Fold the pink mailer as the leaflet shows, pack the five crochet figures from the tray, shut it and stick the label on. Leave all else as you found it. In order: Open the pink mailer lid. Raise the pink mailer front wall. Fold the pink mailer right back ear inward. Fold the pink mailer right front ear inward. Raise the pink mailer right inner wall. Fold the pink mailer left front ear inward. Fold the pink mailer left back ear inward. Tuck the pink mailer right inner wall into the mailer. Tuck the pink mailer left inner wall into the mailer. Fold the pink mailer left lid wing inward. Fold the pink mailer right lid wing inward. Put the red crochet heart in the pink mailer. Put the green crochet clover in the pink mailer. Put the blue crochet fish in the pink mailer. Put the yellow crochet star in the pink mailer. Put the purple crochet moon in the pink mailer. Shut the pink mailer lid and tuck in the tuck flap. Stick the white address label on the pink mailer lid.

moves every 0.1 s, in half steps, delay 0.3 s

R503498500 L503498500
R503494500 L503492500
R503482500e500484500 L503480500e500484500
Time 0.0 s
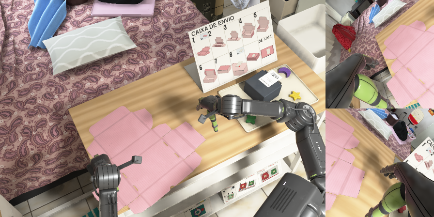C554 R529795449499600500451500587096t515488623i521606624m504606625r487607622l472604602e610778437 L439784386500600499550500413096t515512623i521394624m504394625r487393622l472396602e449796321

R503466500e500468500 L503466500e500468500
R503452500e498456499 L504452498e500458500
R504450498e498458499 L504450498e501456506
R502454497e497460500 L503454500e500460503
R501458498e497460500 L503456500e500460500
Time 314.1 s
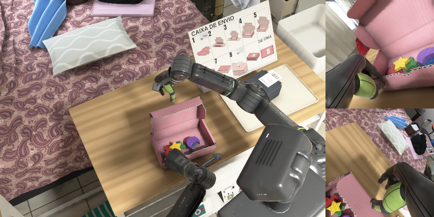C554 R490774462510599488435516575026t515519624i515575626m506543574r490540566l479539559e566762447 L494824419471592528566540436000t514462623i517450625m507455563r490457556l478458551e482815330

hold
hold
hold
hold
R523504513500508500500 L500496497502516501500t509478491
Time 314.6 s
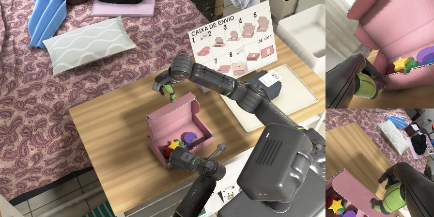C554 R490774462510599488435516575026t515519624i515575626m506543574r490540566l479539559e566762447 L496824420467591523575540448000t514462623i517450625m507455563r490457556l478458551e490816337

R545512527501516498500 L498496496502532501500t509479491i504518492
R551518532501520498500 L498498496500538500500
R545522527500518500500 L498498496500538500500t507480492i503517493e448484463
R530532513 L498498496501536498500
R515542497 L498496496501534498500
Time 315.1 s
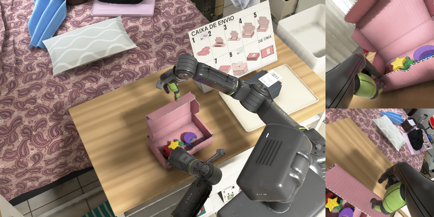C554 R496776466510599488441516579026t515519624i515575626m506543574r490540566l479539559e569763448 L496824420470591528566541437000t515462623i517450625m507455563r490457556l478458551e486816333

R509544485 L500496497502522501500
R511542479498500499500 L500496497502508501500
R518540473492502494500e514520498
R522536469487502490500t501504501e516508502
R523532467495500496500e528508506
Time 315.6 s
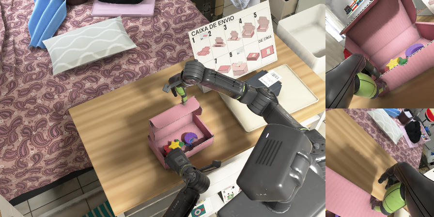C554 R502785467508599487446516583028t514516624i515575626m506543574r490540566l479539559e577770449 L496824420478592534547540422000t517462624i518449626m507455563r490457556l478458551e475812324

R523530467509500505500t501509501e539518505
R523528467523500513500t501513500
R520526470528500516500t501513499
R513516480519500512500t501512499
R505506494508500506500t501509499
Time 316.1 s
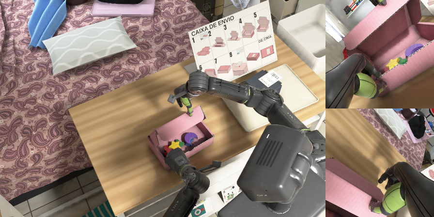C554 R507792459509599486447517583032t515512625i515575626m506543574r490540566l479539559e583773450 L496824420479592534547540421000t517462624i518449626m507455563r490457556l478458551e475812324

hold
Lt504481492
Rt501503500
hold
R501502498t500502500i500494500 Lt503485495i501513495
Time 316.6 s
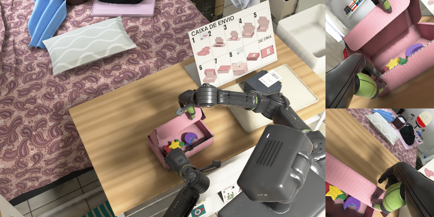C554 R509794456502600497446504584023t515522624i515575626m506543574r490540566l479539559e589778450 L496824420479592534547540421000t517462624i518449626m507455563r490457556l478458551e475812324

R504502498t500499500 Lt501495498i500505498
R507502498i500494500 Lt500501500i500499500
R507500498t500503499i500497499 Lt501503500i501497500
Rt500509499i501494499m500500498r500501498l500501499 L501492496t501505500i501495500
Rm500500497l500501498 L498466493500502500500t499511500i499486499m500501505r500502504l501502502
R502502497503502500500i501494499r500500497 L494442488498504499500t498507501i498488500m500501506r500501503l500501503e479482514
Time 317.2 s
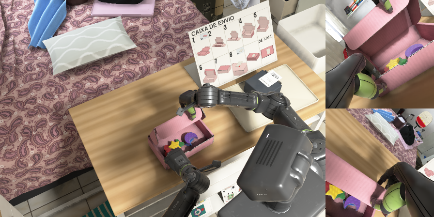C554 R510795456502600497446504584022t516520624i515569626m506543574r490540566l479539559e590778450 L496824420479591534547540422000t517464624i517448626m507455563r490457556l478458551e475812324

R509508489512502507500i501494498m500500498r500500498l500500498 L480448467495508496500t498503500i498492500m500500506r500502507l501502506e462476491
R513514480520500513500m500500498 L466470446489512494500t499499500m500500503r500500504e450472457
R518518473526500515500 L461482432486514495500i499501500m500500502r500500504l500500503e446466436
R518524471528500516500 L460482431486516495500m499500502r500500502l500500502
R516530472526498515500 L458486433485516493500m499500502r500500502l500500502
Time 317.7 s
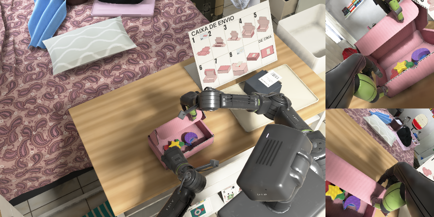C554 R511796455498600503447497585018t516523624i516569625m507544571r490540563l478540557e591779450 L493815415482593533544537419012t516472624i516435625m507455569r490459561l479460556e470809324

R515534474523498513500 L462486438486514492500m500500502
R510532480512498507500 L476490462492510494500m500500502r500501501
R505522494505500504500t500504499r500500499 Lm500500502r500501501
Ri500496500
Rt501507499 Lm500500501r500500501
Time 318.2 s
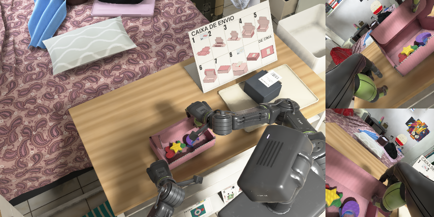C554 R515800449485596525449471581016t516525624i516569624m507544569r490541563l478539556e600785448 L483811397491597523535525409011t516471624i515435625m506456572r490459565l479461559e457798305

hold
hold
hold
L502500501
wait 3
R511518489512500507500
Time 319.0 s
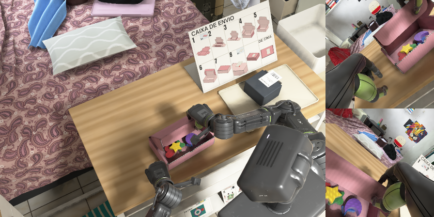C554 R515800449483595526449469580017t515525624i515568625m507543569r490540562l478539556e601786447 L483811397492597523534524409010t516471624i515435625m506456574r490460566l479461559e455796303

R521532476526500515500
R522540471533500520500
R518540476533498520500
R517542478531498519500
R515542481528500516500
R508528486515500509500t500505499i501492499
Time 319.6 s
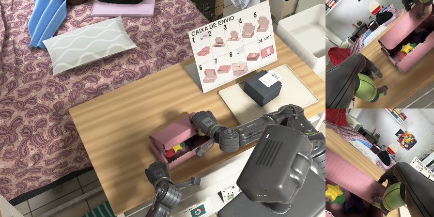C554 R517805446475588540453452574017t516525624i515570625m507543569r490540562l478539556e607791443 L483812397492597523534524409010t516471624i515435625m506456574r490460566l479461559e455796303

R505512494505500504500
hold
R501500498
hold
R501500496497500498500t500504499i500494499e494496505
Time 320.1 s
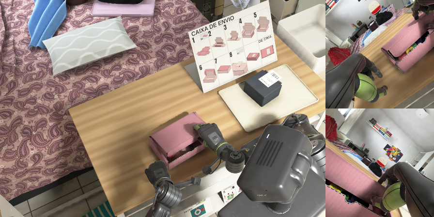C554 R519812443465576555459435564018t516525624i515572626m507544569r490540562l478539556e613797438 L483811397492597523534524409010t516471624i515435625m506456574r490460566l479461559e455796303

R500500487486500492500t500501500i500498500e484496508
R500500477475500483500t500499500i500501500e475498506
R500500477467500480500t501497500i501502500e474498505
R502504481469500481500t500495500i501503500e479496504
R504516488t500490499i501506499m500500502r500500502l500500502
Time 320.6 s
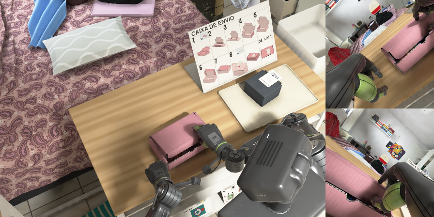C554 R520813441468581550457441568021t515523625i515574626m507544569r490540562l478539556e611797439 L483812397492597523534524409010t516471624i515435625m506456574r490460566l479461559e455797303

R506528492t500489500m500500504
R506540492503500500500t499487500r500500502
R505548496504500501500t499482501r500500502l501500502
R503546500t500477502m500500501r500500502
Rt500471504i500496500
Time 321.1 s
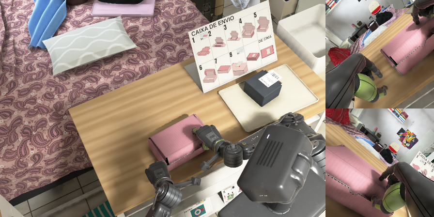C554 R520815437476590537452456576023t515525622i515583625m507543572r490540564l478539558e608797439 L483811397492597523534524409010t516471624i515435625m506456574r490460566l479461559e455796303

Rt501466504i501494500
R501540506501500496500t501462504i501493500m500500501
Rt501459502i501493500
Rt502457501i500493500
Rt501480504i500498500
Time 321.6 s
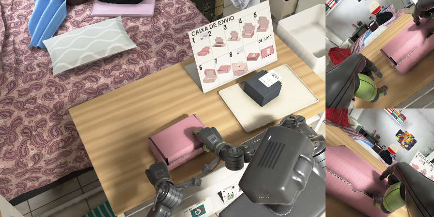C554 R521816436474589538453454575019t515530620i515585625m507543574r490540566l479539560e609798438 L483811396492597523534524409010t516471624i515435625m506456574r490460566l479461559e455796303

Rt501487503i500501501
Rt501489502i500502500
R501542506t500484503
Rt501489503i501492500m500500499l500500499
R501538508m500500497r500500498l500500498
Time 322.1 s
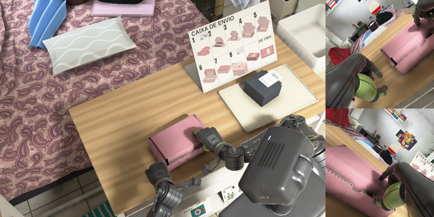C554 R520817436474589538452454575014t515535621i515583625m507543574r490540566l479539560e609798438 L483811396492597523534524409010t516471624i515435625m506456574r490460566l479461559e455797303

R501538508r500500497
Rm500500497l500500498
R502538507
hold
hold
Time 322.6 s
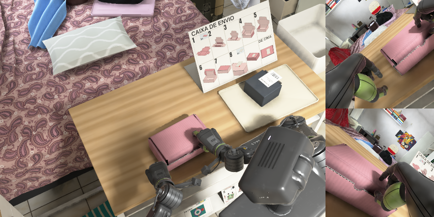C554 R520817436474589539453453575010t515538620i515583625m507543572r490540563l479539558e609799438 L483811396492597523534524409010t516471624i515435625m506456574r490460566l479461559e455796303

hold
R490516500490504490500t500490503i500495500m500500499r500500499l500500499
R482498491481506485500t500497501i500498500m500500499r500500499l500500499
R481482488475504483500t501499500i500502500m500500501r500500501l500500501e450494507
R493474492472502484500t501499499i501505500m500500501r500500501l500500501e460484512
R502474494477500487500t500495500i500507500
R506484492485498491500t500482503m500500502r500500501l500500501
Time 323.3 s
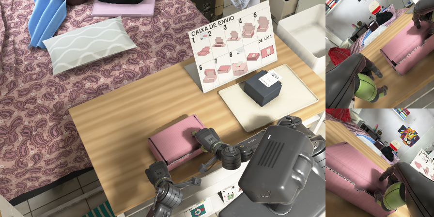C554 R519817435480592533452461579012t514536620i514581625m507543570r490540562l478539556e604799437 L483811397492597523534524409010t516471624i515435625m506456574r490460566l479461559e455797303

R505492494t500480504m500500503r500500502l500500502
R502498497498500499500t500483503i500497500
Rt501490502i501494500r500500502l501500501
Rl501500501
R502498501m500500501
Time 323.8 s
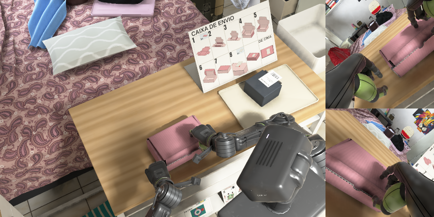C554 R519813432490598517448481584029t514522623i515589625m507543572r490540564l478539558e598797439 L483811397492597523534524409010t516471624i515435625m506456574r490460566l479461559e455797303

Rt500499500
Rt500499500
hold
R500504497505502504500
R495514491514502508500
R494522488521502511500
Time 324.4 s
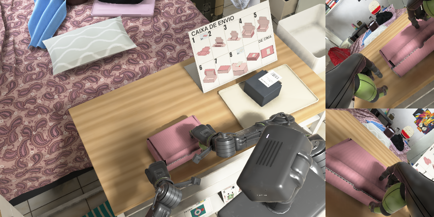C554 R519813432490598516449481584037t515511624i516583625m507543574r491540566l479539560e598797439 L483811397492597523534524409010t516471624i515435625m506456574r490460566l479461559e455797303

R495526491523502513500
R496528492520500513500i500499500
R500528493520500513500
R502522494515500509500
R502512497508500503500
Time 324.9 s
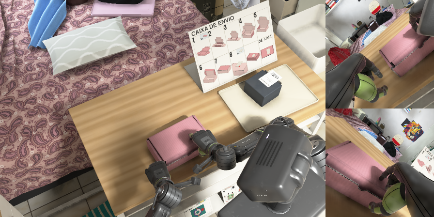C554 R517818432482593531453464581038t515511624i515584625m507543574r491540566l479539560e599800437 L483811397492597523534524409010t516471624i515435625m506456574r490460566l479461559e455797303

Ri500498500
hold
Ri500497500
Rt500504500i501494500
hold
Rt500504500
Rt500504500i500495500
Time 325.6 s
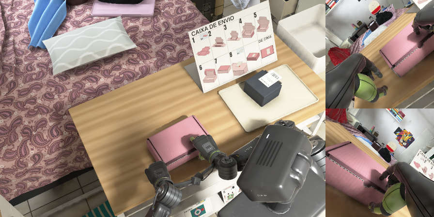C554 R517821431478589539455455577038t515511624i514584625m507543574r491540566l479539560e601802435 L483811397492597523534524409010t516471624i515435625m506456574r490460566l479461559e455797303

Ri500495500
Rt500503500
Rt500503500i500495500
Rt500504500
Rt500504500i500495500
Rt500504500i501500500
Rt500504500
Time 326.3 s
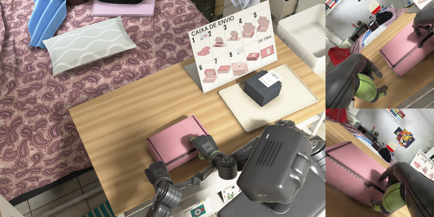C554 R517821431478589539455455577029t515518625i515581625m507543574r491540566l479539560e601802435 L483812397492597523534524409010t516471624i515435625m506456574r490460566l479461559e455797303

Rt500504500
Rt500504500
Rt500504500
Rt500504500
Rt500504500
R500500500t500504499i500495500
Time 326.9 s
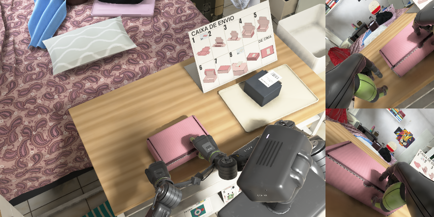C554 R517821431478589539455455577023t515525625i515581625m507543574r491540566l479539560e602802435 L483812397492597523534524409010t516471624i515435625m506456574r490460566l479461559e455797303

R500502500t501511497i501486499m500500497r500500498l500500498
Rt502519494i502478497r500500497
R503506500t502520493i502478496m500500497l501500497
R503508500t502520494i502478496m500500497r500500497
Rt501510497i502485498m500500497r500500497l501500498
R502512501t500502500i501492500m500500497l500500498
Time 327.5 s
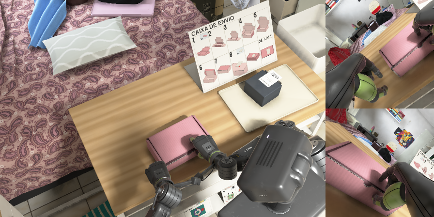C554 R517821431477589540456454577014t515531624i515578625m507543572r491540564l479539558e601803435 L483811397492597523534524409010t516471624i515435625m506456574r490460566l479461559e455797303

Rt500499501i501495500m500500497r499501498
Rt500501500i501494499m500500499l499501499
Rt500502500m500500501r499501500l500501500
Ri501493499
Rr500500501
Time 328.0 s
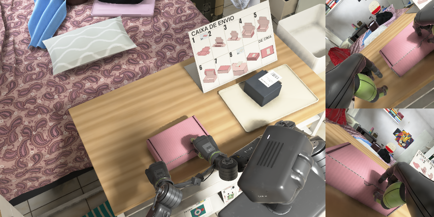C554 R517821431476588540456453577009t515536623i515575625m507544567r490541560l479539555e602803434 L483811397492597523534524409010t516471624i515435625m506456574r490460566l479461559e455797303

Rm500500501r500500501l500500501
Rt500500499i501494500r500500501
R502508504t500492501i501497500m500500503r500500502l500500502
R504492501t500483501i501501500m500500504r500500503
R510466497t499481501i500503500m500500505l500500502e493488512
R513440493t500487501r500500502e485482516
R516432489t500494500r500500502l500500501e482484514
R515434487e479488511
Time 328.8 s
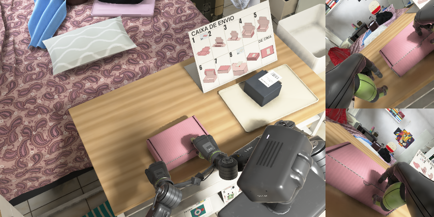C554 R517820431477589539455455577019t515525624i515575625m507543572r490541563l478540557e602803435 L483812397492597523534524409010t516471624i515435625m506456574r490460566l479461559e455797303

R514436488e476496504
R512450491r500499501l501499501e482510491
R508476496e493512490
R504494498
hold
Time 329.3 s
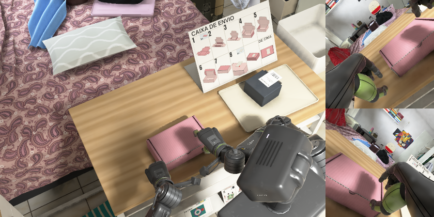C554 R521803428477589539455455577030t515516624i515578625m507543575r490541566l478540558e596799437 L483812397492597523534524409010t516471624i515435625m506456574r490460566l479461559e455796303

hold
R491498521500484503500t500505500i500495500 L501486498
R481498544501468508500 L501474498
R481496554501464508500 L503468500
R484494551500462510500t500504500i500496500 L504468501
R485492546501462511500t500499500i500500501 L503468500
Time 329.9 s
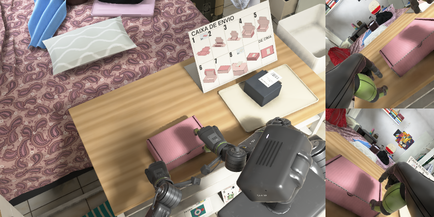C554 R520801430475589538452454575029t515517624i515577625m507543575r490540566l479539559e598800437 L482811397492597523534524409010t516471624i515435625m506456574r490460566l479461559e455796303

R488494541501462511500t500508499i501491499m500500498r500500499 L502470497
R492492540501462508500t500502500i500498500m499500500r500501500 L501470496
R496492538501462508500t501513498i502487497m500500499r500501498l500500499e565440510 L501472498
R500492536501462511500t500498500i500501500m500500501r500500501l500500501e558442507 L500480500
R504492534501462511500i499503501r500500501l500500501 L501492498499500502500
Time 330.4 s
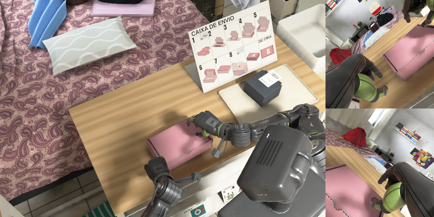C554 R514800442457586528433449554020t515522624i515571625m507543574r490540566l479539559e621787444 L483803397492597523534524409010t516471624i515435625m506456574r490460566l479461559e453794308

R507490530500462510500t499494501r500500501
R508488529501464508500
R510490523502470507500i500501500
R511492516501478506500
R509494512501482506500
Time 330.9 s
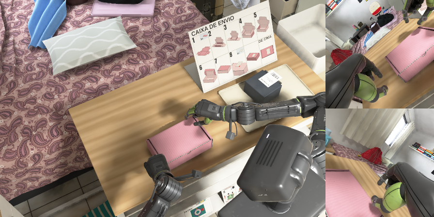C554 R514799450444582512423443528017t515524624i515569625m506543574r490540567l479539560e635773446 L483799397491597522534524409010t516471624i515435625m506456574r490460566l479461559e452793311

R509494512502482504500
R510494513502482504500
R513492515502484504500
R516494512500484503500
R514496511500482503500
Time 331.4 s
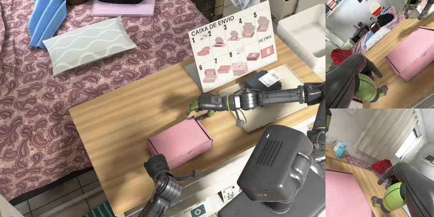C554 R516797454438579499422439510018t515523624i515570625m506543574r490540566l478539560e637758449 L483799397491597522534524409010t516471624i515435625m506456574r490460566l479461559e452793311

R517496513502478504500
R528494519502470504500e489480504
R537492524501464506500e489496504
R542494525501464506500e488510506
R545496527501464508500e484520508
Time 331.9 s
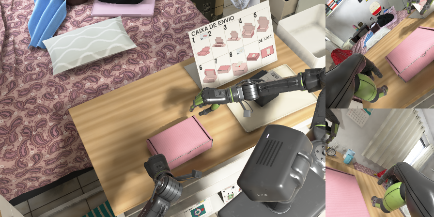C554 R519796458435576490424435497018t515523624i515570625m506543574r490540566l478539560e633743451 L483799397491597522534524409010t516471624i515435625m506456574r490460566l479461559e452793311

R549494528501462508500e477518510
R552494527502462507500e467512513
R554492529502462507500
R544494521501470506500
R521494509
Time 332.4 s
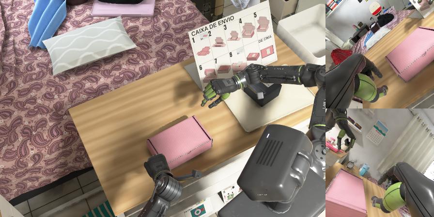C554 R530795465437572471433431474018t515523624i515570625m506543574r490540566l478539560e630745452 L483799397491597522534524409010t516471624i515435625m506456574r490460566l479461559e452793311

R503496500
hold
hold
hold
hold
